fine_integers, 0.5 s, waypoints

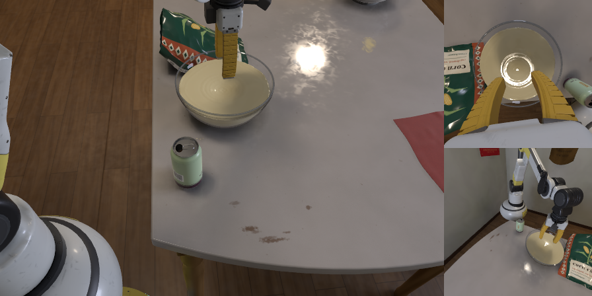R 450 -429 152, 0 0 -100, -100 -8 0, 60. Camera -253 -327 706, 62 -9 -78, -12 -99 2
45027,-42886,15223,23115,-21268,2,6047

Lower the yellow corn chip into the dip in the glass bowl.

44960,-42806,19723,23116,-21267,33,6009
